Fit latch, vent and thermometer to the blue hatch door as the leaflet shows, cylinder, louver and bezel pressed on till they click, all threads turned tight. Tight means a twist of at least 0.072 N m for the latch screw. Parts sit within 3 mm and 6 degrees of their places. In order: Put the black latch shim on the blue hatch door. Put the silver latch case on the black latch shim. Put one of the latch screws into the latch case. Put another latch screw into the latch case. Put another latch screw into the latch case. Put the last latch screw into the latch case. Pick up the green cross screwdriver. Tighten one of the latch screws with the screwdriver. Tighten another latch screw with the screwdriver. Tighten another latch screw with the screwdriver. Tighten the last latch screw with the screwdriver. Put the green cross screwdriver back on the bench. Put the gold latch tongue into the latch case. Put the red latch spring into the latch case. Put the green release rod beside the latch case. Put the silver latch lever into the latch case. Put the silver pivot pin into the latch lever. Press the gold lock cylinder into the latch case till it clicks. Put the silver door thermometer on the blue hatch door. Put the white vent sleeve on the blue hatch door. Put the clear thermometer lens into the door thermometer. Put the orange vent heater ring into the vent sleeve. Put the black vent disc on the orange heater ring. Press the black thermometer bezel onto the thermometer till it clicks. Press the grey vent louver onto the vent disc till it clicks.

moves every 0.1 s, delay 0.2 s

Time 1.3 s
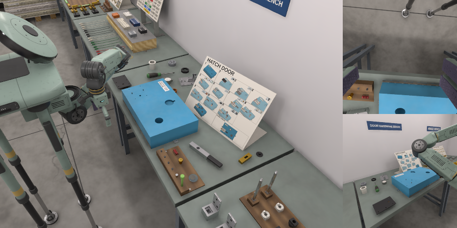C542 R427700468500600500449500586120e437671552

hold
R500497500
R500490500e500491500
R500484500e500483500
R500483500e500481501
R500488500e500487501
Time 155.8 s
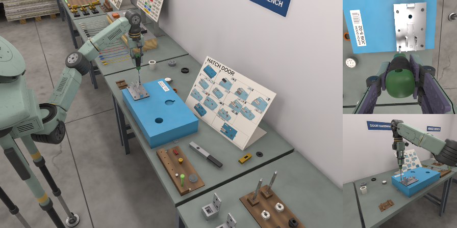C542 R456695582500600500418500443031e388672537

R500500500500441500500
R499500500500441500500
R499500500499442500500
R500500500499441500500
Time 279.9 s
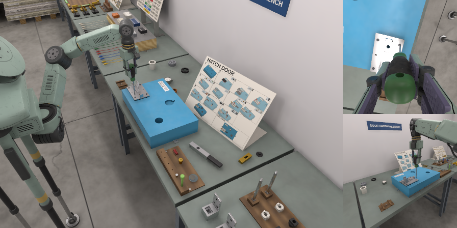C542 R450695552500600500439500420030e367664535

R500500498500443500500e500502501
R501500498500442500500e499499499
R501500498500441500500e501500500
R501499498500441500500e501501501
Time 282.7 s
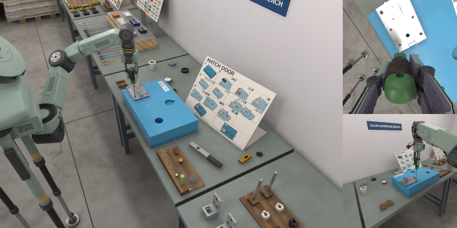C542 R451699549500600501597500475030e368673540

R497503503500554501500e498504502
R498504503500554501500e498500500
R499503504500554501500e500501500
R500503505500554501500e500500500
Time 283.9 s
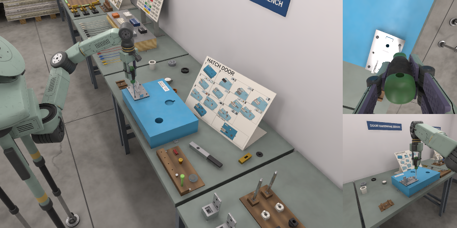C542 R450699552500600501430500428030e369674541

R501504500499502500500
R501505501499509500500
R502507501499516500500e499501500
R502507501499520500500e497496498
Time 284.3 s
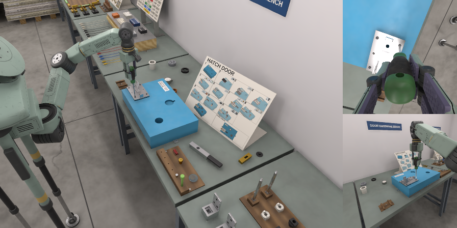C542 R450699552500600501426501433030e369675541

R502507501499520500500e499500500
R502507501499520500500e501506503
R502507501499521500500
R502507500499521500500
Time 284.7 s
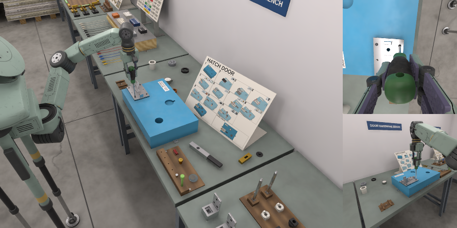C542 R451699552500600500411500454030e368673540

R502507500499520500500
R502507500499520500500e498498499
R502507500499521500500e497495498
R501507500499521500500e498501500
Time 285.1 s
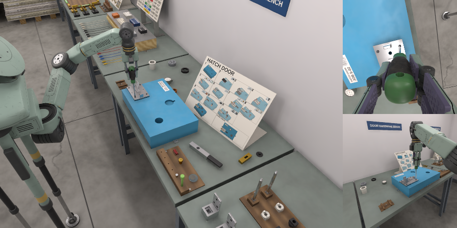C542 R451699552500600500401500487030e369674541

R502507501499521500500
R502507501499521500500
R502507500500521500500
R502507500500520500500e500504502
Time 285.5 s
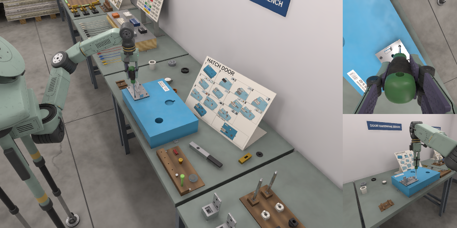C542 R452699552500600500402500519030e370675541

R502507501499520500500e497497499
R501507501499520500500e497497499
R501507500500520500500e498503501
R502507500500520500500
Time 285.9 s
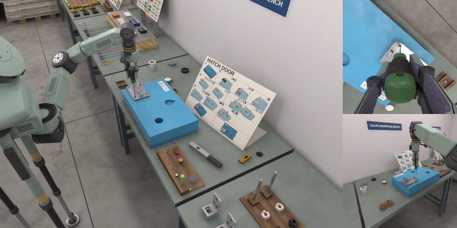C542 R452699552500600500412500547030e370673540

R502507500499521500500
R501507500499521500500
R501507500499519500500
R501507500499511500500
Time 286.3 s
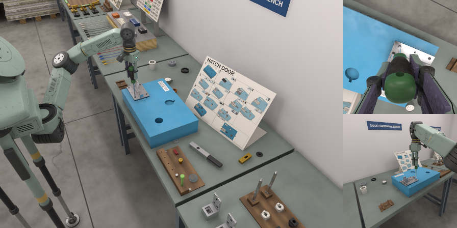C542 R452699552500600500431500572030e371675541

R501507501499504500500
hold
hold
R501504501
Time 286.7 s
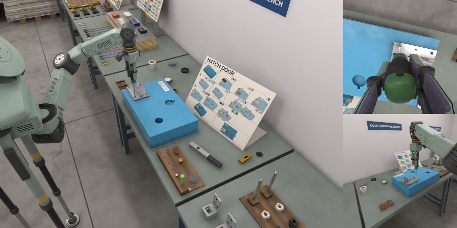C542 R452699552500600500439500579030e371676541

R501502501500496500500
R500501501500475500500
R499501502500453499500
R498501502500444499500
R498501501500442500500
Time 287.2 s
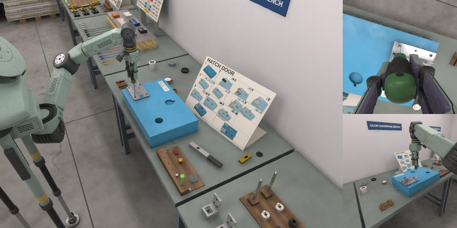C542 R452699552499600500427500568030e371675541

R499501500500441500500e492482491
R498501500500440500500
R498501499500442500500e494489494
R499501499500441500500e497495498
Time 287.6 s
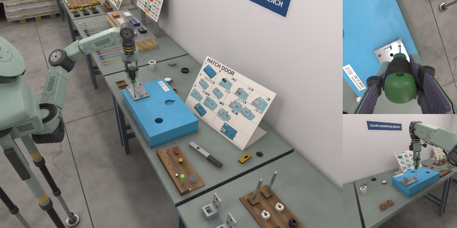C542 R451699552500600499401500487030e368669538

R499501498500440500500e498498499
R499501498500442500500e498498499
R500501498500442500500e499502501
R500501498500441500500e501500501
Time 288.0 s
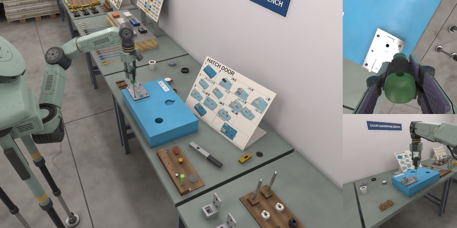C542 R450699552500600500458500409030e366665536

R501501498500440500500e500502501
R501501498500441500500e500501501
R502501499500442500500e501501501
R502501499500441500500e502502501
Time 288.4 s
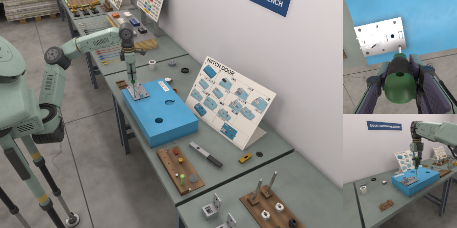C542 R451699551500600500545500411030e366665536

R502501499500441500500e501500500
R502501500500441500500e501500500
R502501500500442500500e501499499
R503501501500441500500e502502501
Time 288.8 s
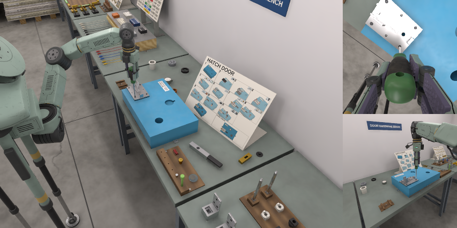C542 R451699550500600500598500479030e367665536

R503501501500441500500e502501501
R502501501500445500500e502504502
R501501501500466500500
R501501501500488500500
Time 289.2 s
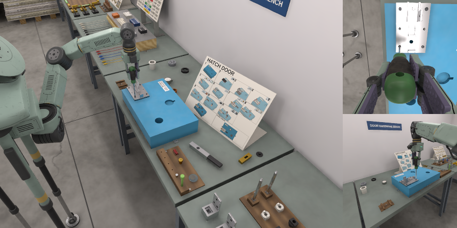C542 R452699550500600500578500563030e368666536

hold
hold
R500504499500500499500
R500506499500502499500
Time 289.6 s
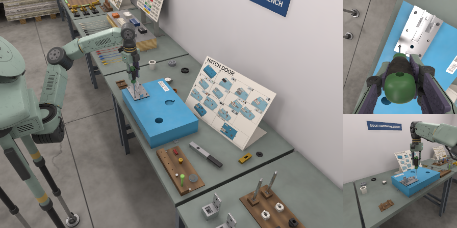C542 R452699551499600500563501577030e368666536

R500506499500510499500
R500506500500517499500
R501507500499514499500
hold
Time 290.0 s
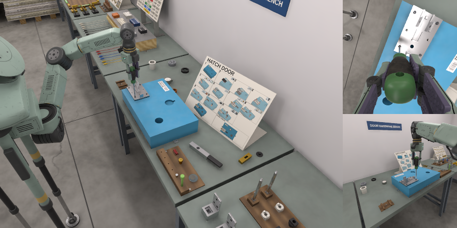C542 R452699550500600501570499571030e367667537

hold
R502509500499509500500
R502511500499518500500
R501512501498520500500
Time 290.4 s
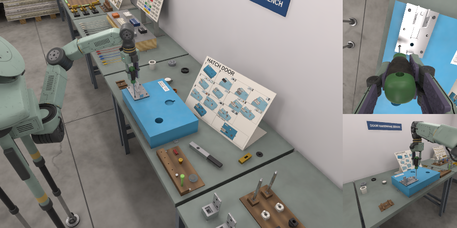C542 R452699550500600501577499564030e368667537

R501512501498521500500
R501512501498521500500
R500512500499521500500
R500512501499521499500
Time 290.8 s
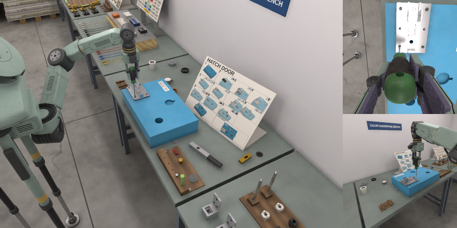C542 R452699550500600501591500542030e368669538

R500512501498521499500e498514507
R501512501498521500500e500515507
R501512501499521500500
R500512501499521500500
